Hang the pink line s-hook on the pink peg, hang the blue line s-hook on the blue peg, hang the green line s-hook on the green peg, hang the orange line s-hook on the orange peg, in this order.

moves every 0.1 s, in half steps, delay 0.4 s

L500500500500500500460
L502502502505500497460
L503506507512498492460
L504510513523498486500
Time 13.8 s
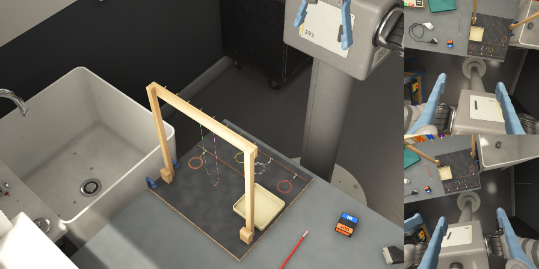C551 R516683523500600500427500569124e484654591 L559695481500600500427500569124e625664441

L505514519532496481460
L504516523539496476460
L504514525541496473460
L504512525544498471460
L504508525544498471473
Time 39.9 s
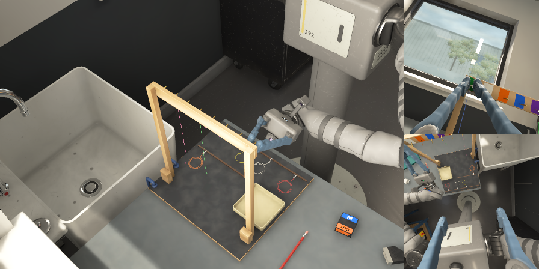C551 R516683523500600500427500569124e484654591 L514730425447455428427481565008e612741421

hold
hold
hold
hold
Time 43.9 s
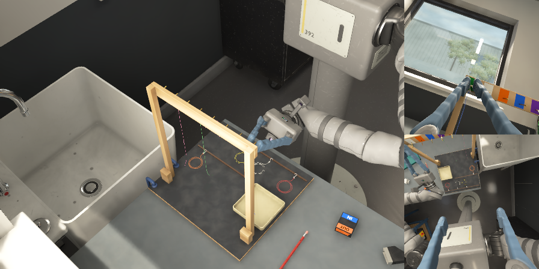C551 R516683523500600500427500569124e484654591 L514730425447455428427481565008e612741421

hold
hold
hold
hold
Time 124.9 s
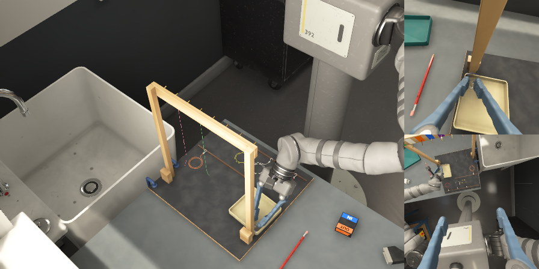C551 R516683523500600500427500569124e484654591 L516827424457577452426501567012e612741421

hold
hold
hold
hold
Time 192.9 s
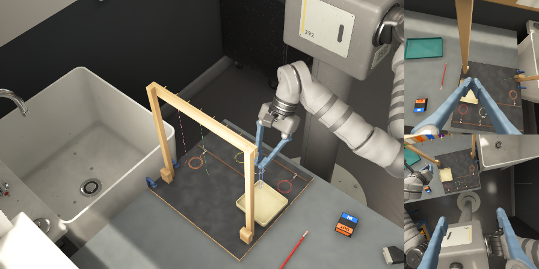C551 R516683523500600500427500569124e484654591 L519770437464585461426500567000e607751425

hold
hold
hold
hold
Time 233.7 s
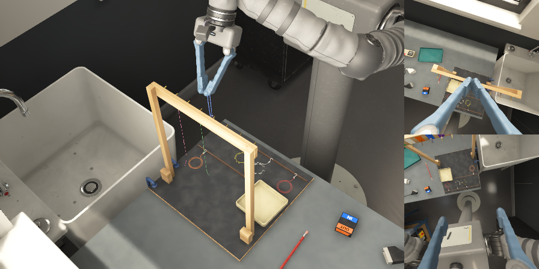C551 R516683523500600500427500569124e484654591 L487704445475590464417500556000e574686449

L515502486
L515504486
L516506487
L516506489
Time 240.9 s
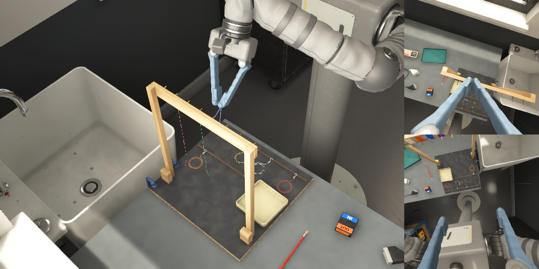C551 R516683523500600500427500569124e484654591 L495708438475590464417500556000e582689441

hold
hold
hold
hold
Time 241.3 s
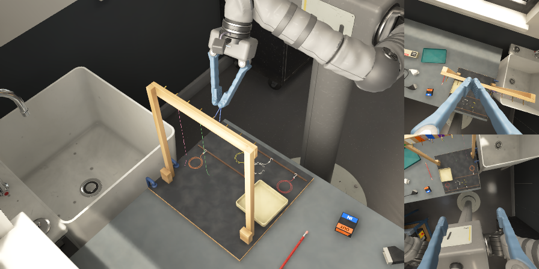C551 R516683523500600500427500569124e484654591 L495708438475590464417500556000e582689441

hold
hold
L504506499
L508512499
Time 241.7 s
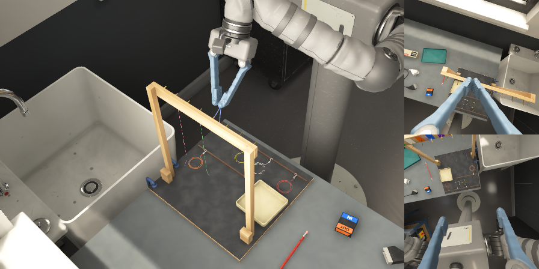C551 R516683523500600500427500569124e484654591 L495708438475590464417500556000e582689441

L510520500
L512522502
L510524504
L511522506
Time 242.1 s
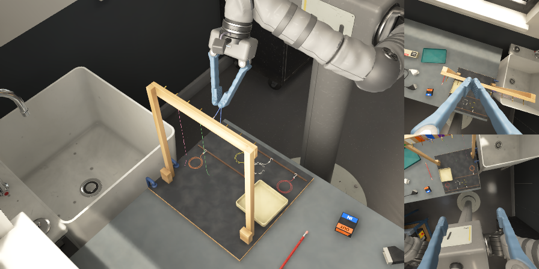C551 R516683523500600500427500569124e484654591 L496708438475590464417500556000e582689440

L509522506
L509522510
L509524510
L509524510
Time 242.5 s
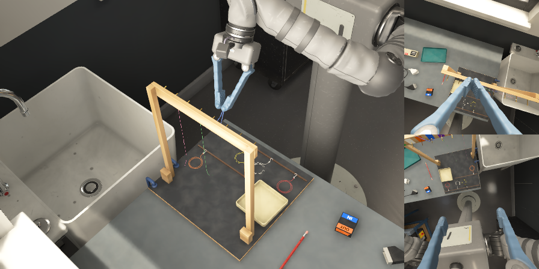C551 R516683523500600500427500569124e484654591 L497712438475590464417500556000e584691438

L509524510
L507524509
L506524511
L506524511
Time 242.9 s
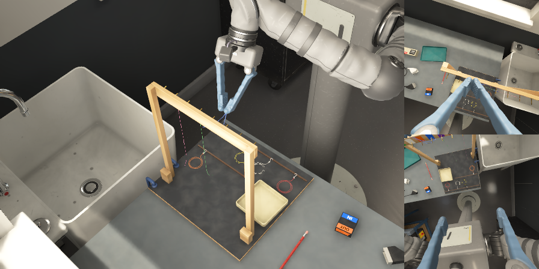C551 R516683523500600500427500569124e484654591 L498715439475590464417500556000e585692437

L506522511e501516494
L504522511
L502522511
L502524511
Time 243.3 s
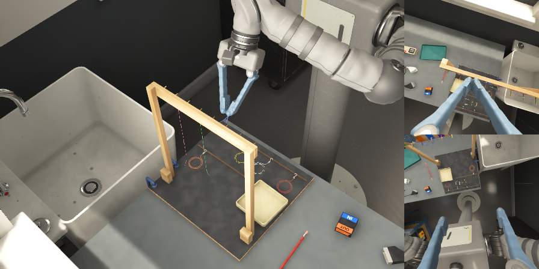C551 R516683523500600500427500569124e484654591 L500719441475590464417500556000e587694435

L502526511
L503526509
L503524509
L503524509
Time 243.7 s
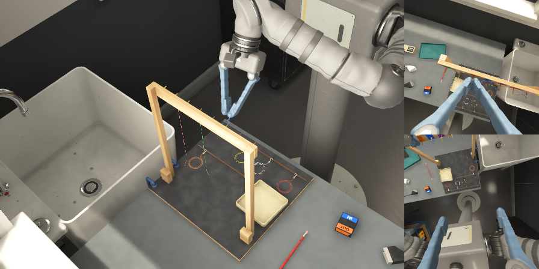C551 R516683523500600500427500569124e484654591 L500723443475590464417500556000e586696434

L502522511
L502522511
hold
hold
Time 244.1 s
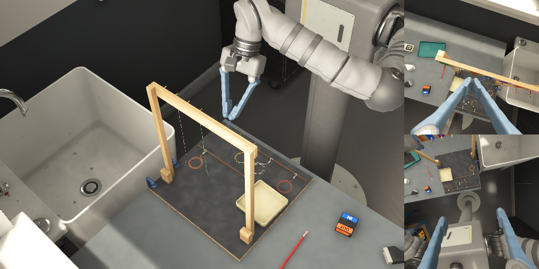C551 R516683523500600500427500569124e484654591 L501726444475590464417500556000e587698434

hold
hold
hold
hold
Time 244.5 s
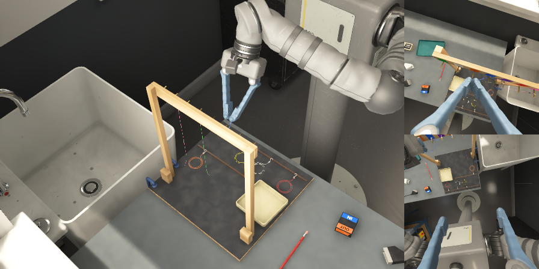C551 R516683523500600500427500569124e484654591 L501729446475590464417500556000e587699433

hold
hold
hold
hold
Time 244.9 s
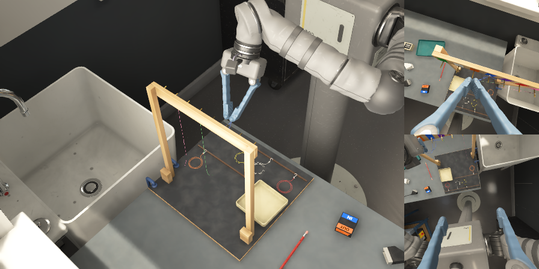C551 R516683523500600500427500569124e484654591 L501729446475590464417500556000e587699433

hold
hold
hold
hold
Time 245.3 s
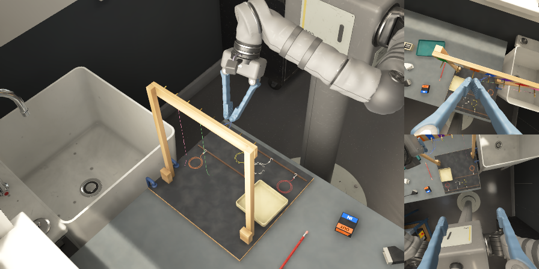C551 R516683523500600500427500569124e484654591 L501729446475590464417500556000e587699433

hold
hold
hold
hold
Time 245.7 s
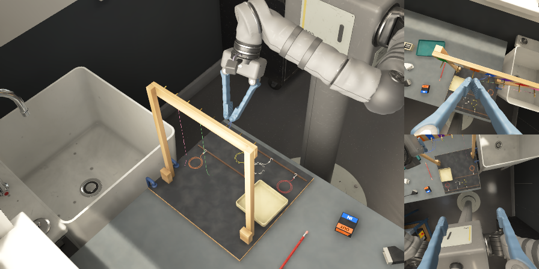C551 R516683523500600500427500569124e484654591 L501729446475590464417500556000e587699433

hold
hold
hold
hold
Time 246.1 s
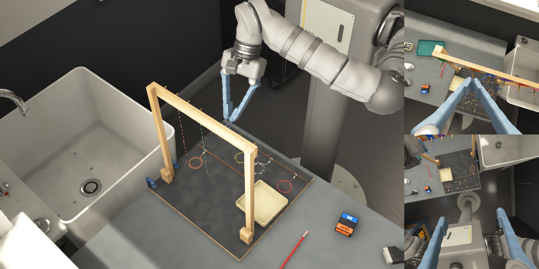C551 R516683523500600500427500569124e484654591 L501729446475590464417500556000e587699433

hold
hold
hold
hold
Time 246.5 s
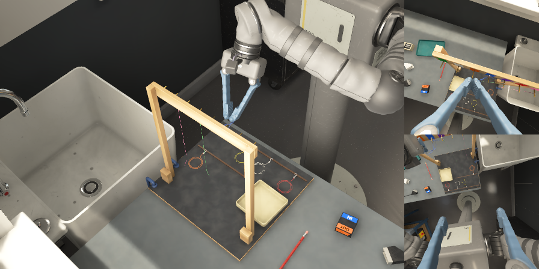C551 R516683523500600500427500569124e484654591 L501729446475590464417500556000e587699433

hold
hold
hold
hold
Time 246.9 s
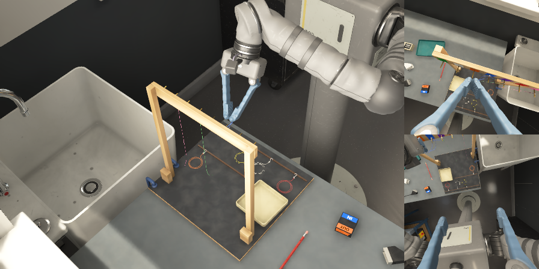C551 R516683523500600500427500569124e484654591 L501729446475590464417500556000e587699433

hold
hold
hold
hold
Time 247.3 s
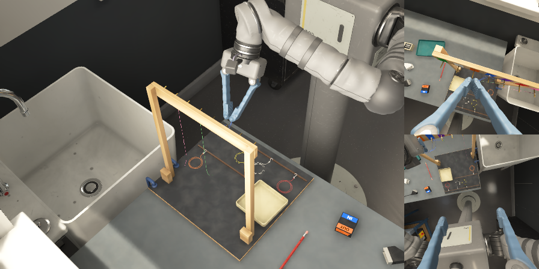C551 R516683523500600500427500569124e484654591 L501729446475590464417500556000e587699433

hold
hold
hold
hold
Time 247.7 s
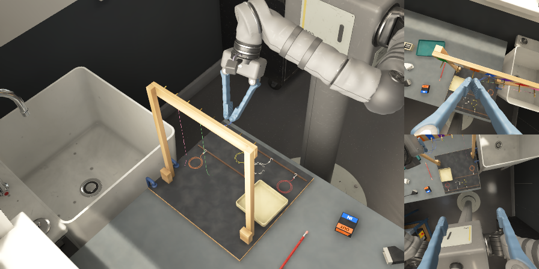C551 R516683523500600500427500569124e484654591 L501729446475590464417500556000e587699433

hold
hold
hold
hold
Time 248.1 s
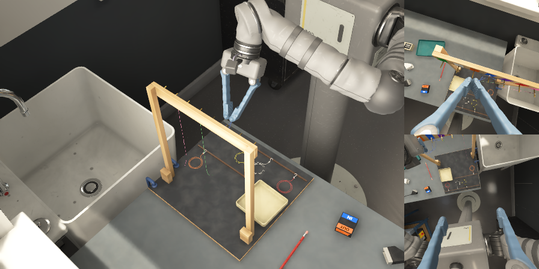C551 R516683523500600500427500569124e484654591 L501729446475590464417500556000e587699433

hold
hold
hold
hold
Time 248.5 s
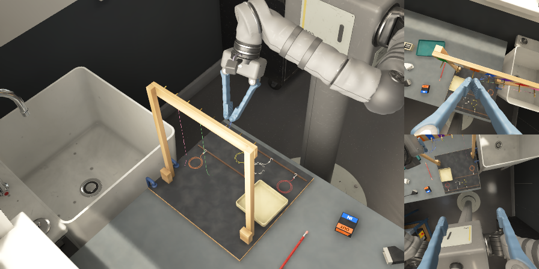C551 R516683523500600500427500569124e484654591 L501729446475590464417500556000e587699433

hold
hold
hold
hold
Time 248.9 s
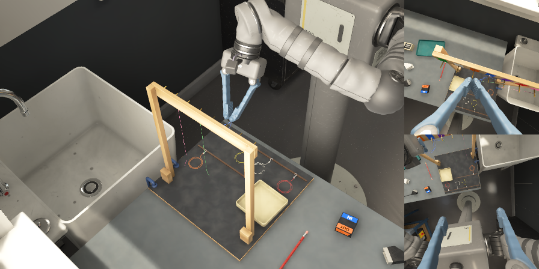C551 R516683523500600500427500569124e484654591 L501729446475590464417500556000e587699433

hold
hold
hold
hold
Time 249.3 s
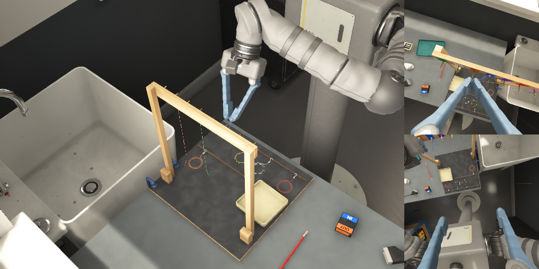C551 R516683523500600500427500569124e484654591 L501729446475590464417500556000e587699433

hold
hold
hold
hold
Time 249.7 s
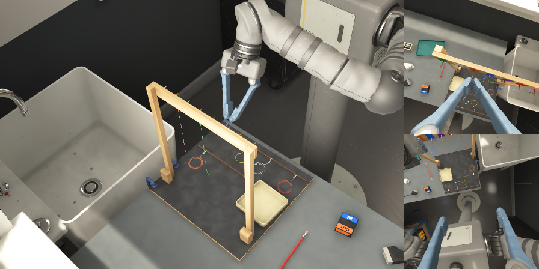C551 R516683523500600500427500569124e484654591 L501729446475590464417500556000e587699433

hold
hold
hold
hold
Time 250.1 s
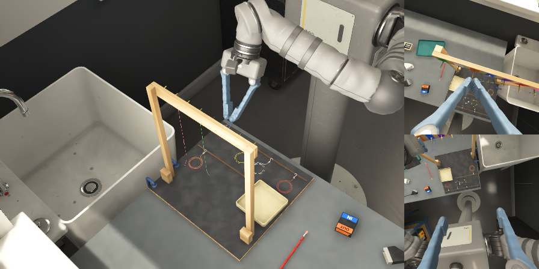C551 R516683523500600500427500569124e484654591 L501729446475590464417500556000e587699433

hold
hold
hold
hold
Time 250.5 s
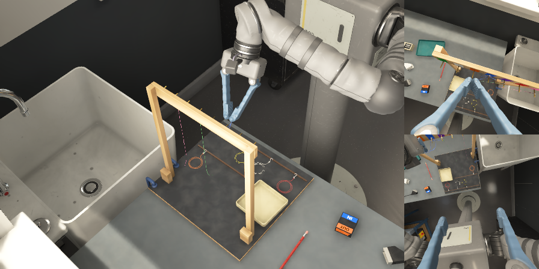C551 R516683523500600500427500569124e484654591 L501729446475590464417500556000e587699433

L497514504
L495528505
L492540509e489530496
L490544510
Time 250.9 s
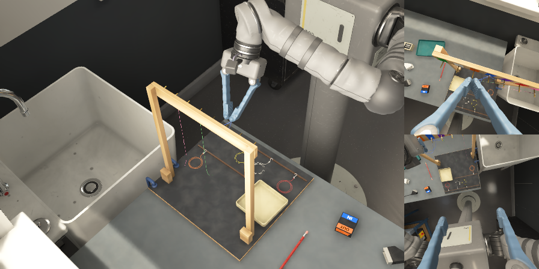C551 R516683523500600500427500569124e484654591 L501729446475590464417500556000e587699433

L490548510
L490546510
L490546509
L489544506
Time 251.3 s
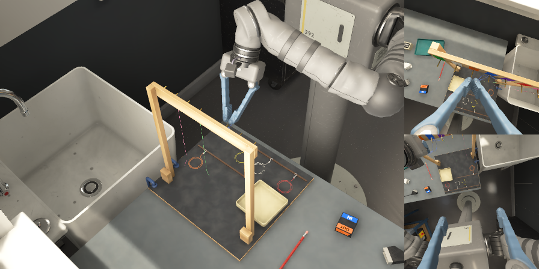C551 R516683523500600500427500569124e484654591 L500734447476590464417500556000e586703433

L489542504
L487540504
L487538504e488534500
L487538504e487536502
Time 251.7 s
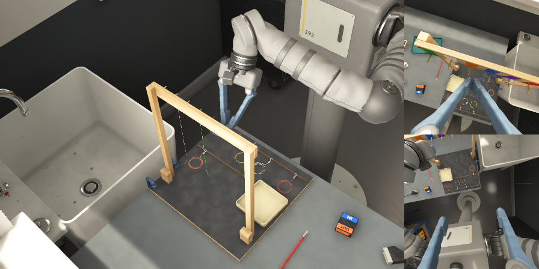C551 R516683523500600500427500569124e484654591 L498741448476590464417500556000e584707432

L487538502
L487538502
L487536502
L489532502
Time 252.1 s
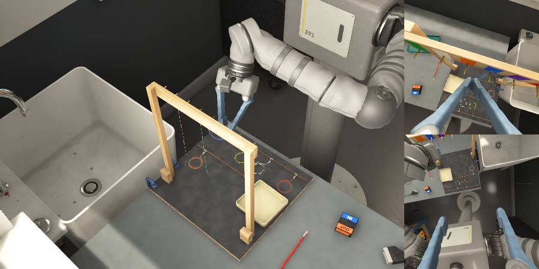C551 R516683523500600500427500569124e484654591 L496748449476590464417500556000e582712433

L494522501
hold
hold
L500506500
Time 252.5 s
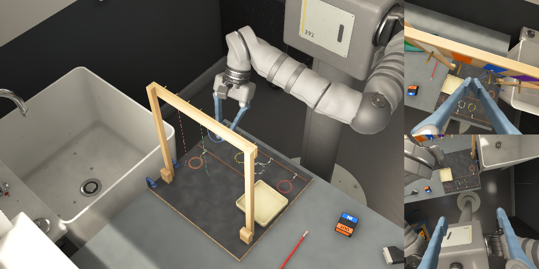C551 R516683523500600500427500569124e484654591 L494753449476590464417500556000e581716433

hold
hold
hold
hold
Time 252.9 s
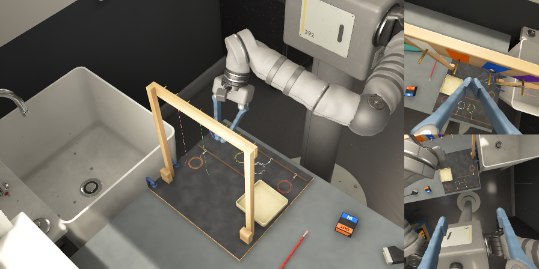C551 R516683523500600500427500569124e484654591 L494754449475590464417500556000e580717433

L500504500500500500515
hold
hold
hold
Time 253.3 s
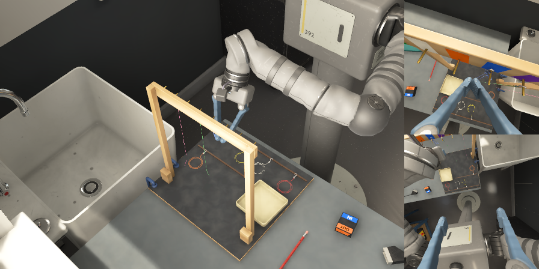C551 R516683523500600500427500569124e484654591 L494754449475590464417500556000e580717433

hold
hold
hold
hold
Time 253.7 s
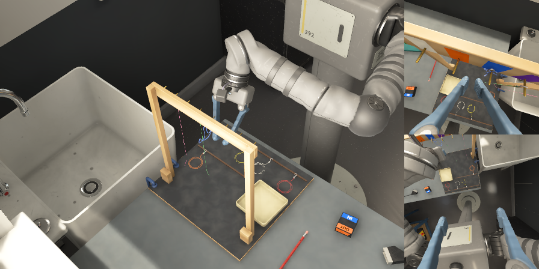C551 R516683522500600500427500569124e484654591 L494755449475590463417500556015e580718433

hold
hold
hold
hold
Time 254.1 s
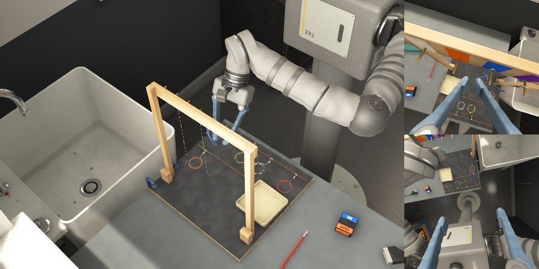C551 R516683523500600500427500569124e484654591 L494755449475590464417500556015e580718433

hold
hold
hold
hold
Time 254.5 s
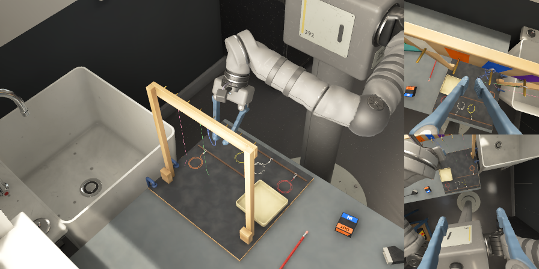C551 R516683523500600500427500569124e484654591 L494755449475590464417500556015e580718433

hold
hold
hold
hold
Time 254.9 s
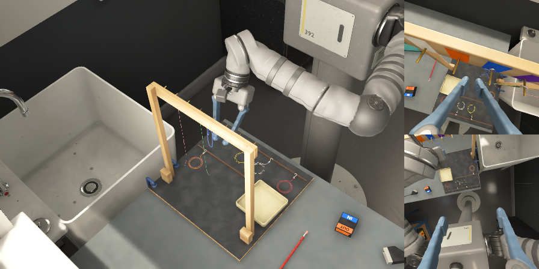C551 R516683523500600500427500569124e484654591 L494755449475590464417500556015e580718433

hold
hold
hold
hold
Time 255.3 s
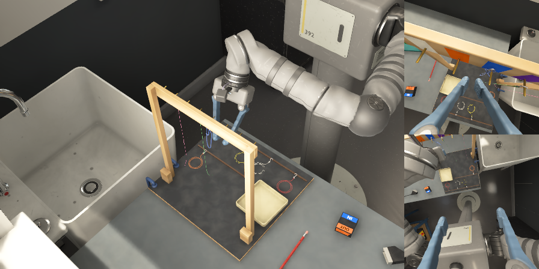C551 R516683523500600500427500569124e484654591 L494755449475590464417500556015e580718433

hold
hold
hold
hold
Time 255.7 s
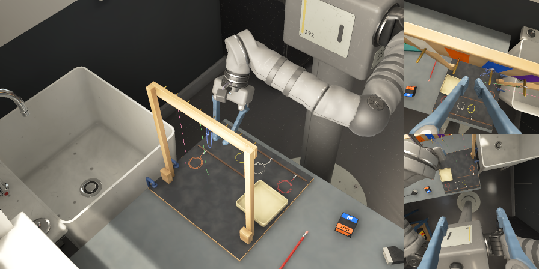C551 R516683523500600500427500569124e484654591 L494755449475590464417500556015e580718433

hold
hold
hold
hold
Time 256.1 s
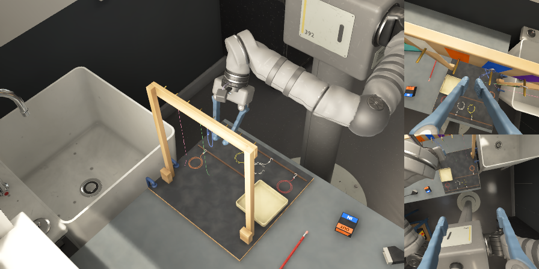C551 R516683523500600500427500569124e484654591 L494755449475590464417500556015e580718433

L502498502
L509496510
L517492519
L526490529
L529488533e509478497
L521488530495502503500
L510490522488506510500
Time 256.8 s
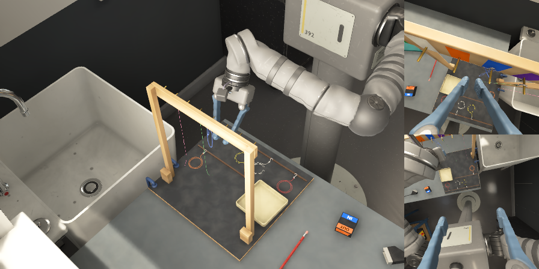C551 R516683523500600500427500569124e484654591 L495755450475590463417500556015e581717433

L497490518479510519500
L489486518473512526500
L486482522470514533500
L484478524470514535500e501530496
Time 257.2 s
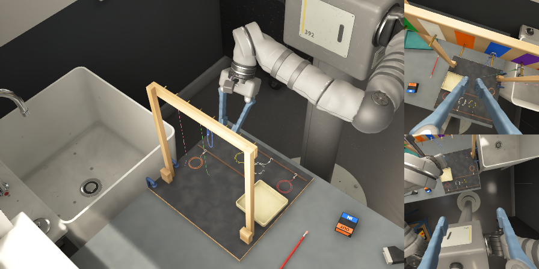C551 R516683523500600500427500569124e484654591 L498753454474589463417499556015e582714432

L484476522467514537500
L482476519467512539500
L483476517467510539500
L483476515467510539500
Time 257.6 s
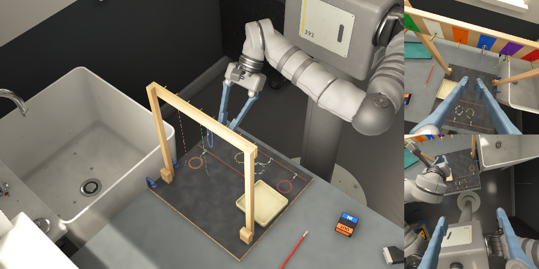C551 R516683523500600500427500569124e484654591 L497751457459578453421497562015e583715432

L484476513467508539500
L484474513467506539500
L484470511467504541500
L486470512467502541500
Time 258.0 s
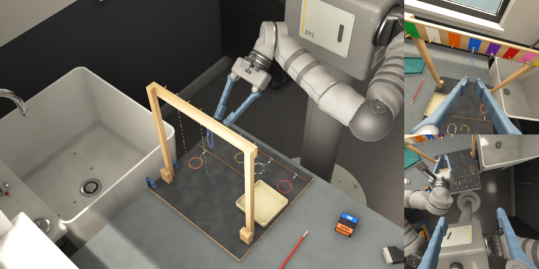C551 R516683523500600500427500569124e484654591 L494747460442559444427492568015e583721431

L488468510467498541500
L490468510467496541500e479552517
L490468509467492541500e478574523
L491468507467490541500e480588525
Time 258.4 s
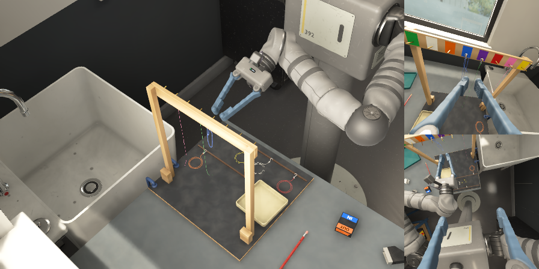C551 R516683523500600500427500569124e484654591 L492743462430534437431489572015e581725432

L491468505467488541500e481588527
L493468503469486539500e485580530
L492468499469486539500e485570528
L493470495469484539500e487560528
